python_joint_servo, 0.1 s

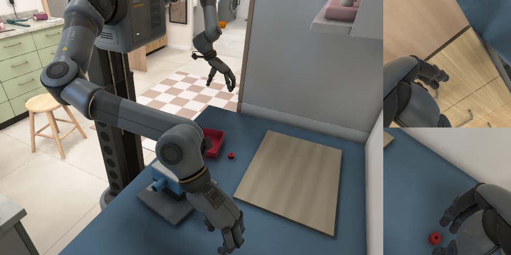R joints 23 60 -25 75 50 -49 25, 636 -524 75, -1 1 -100, 97 -24 -1, 31, tips 17 23 124, 26 71 125, 6 71 125, -15 71 121. L joints 15 92 -52 141 -162 53 -97, 345 235 47, 1 0 -100, -100 0 -1, 96, tips 17 13 122, 29 -106 123, 6 -107 125, -18 -107 121. Torso joints 767. Camera 727 -861 580, -36 75 -56, 90 44 1
right.servo_j([0.394, 1.043, -0.431, 1.300, 0.872, -0.851, 0.435])
right.gripper.move(0.031)
right.move_thumb(0.017, 0.023, 0.124)
right.move_index(0.026, 0.071, 0.125)
right.move_middle(0.006, 0.071, 0.125)
right.move_ring(-0.015, 0.071, 0.121)
left.servo_j([0.254, 1.607, -0.912, 2.462, -2.824, 0.920, -1.688])
left.gripper.move(0.096)
left.move_thumb(0.017, 0.013, 0.122)
left.move_index(0.029, -0.106, 0.123)
left.move_middle(0.006, -0.107, 0.125)
left.move_ring(-0.018, -0.107, 0.121)
torso.move(0.767)

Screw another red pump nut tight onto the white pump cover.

right.servo_j([0.475, 0.994, -0.464, 1.132, 0.946, -0.783, 0.278])
right.move_thumb(0.017, 0.023, 0.123)
left.servo_j([0.253, 1.609, -0.912, 2.464, -2.826, 0.919, -1.686])
